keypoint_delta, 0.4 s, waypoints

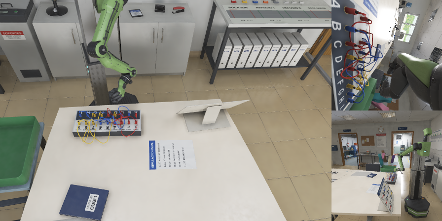R -264 1144 1011, -83 40 -38, 39 -5 -92, 12, tips 17 27 107, 17 67 108, 6 43 74, -10 41 66. Base. Camera 1358, 6 77 63, 100 -8 0

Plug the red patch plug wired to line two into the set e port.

R479449564530548504529551514t500500500i500500500m500501500r500500500 B500500500
